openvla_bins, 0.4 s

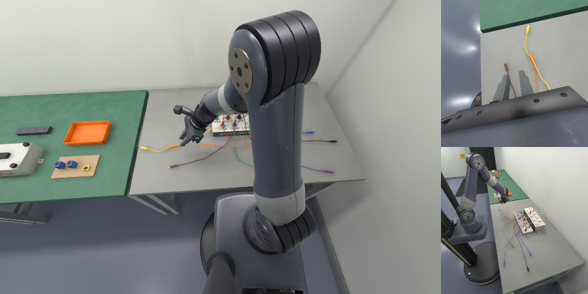R -157 -27 696, -58 49 64, -20 -86 48, 23. Base. Camera 740, 0 -50 -87

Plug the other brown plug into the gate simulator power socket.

107 179 160 120 96 139 59 128 128 128
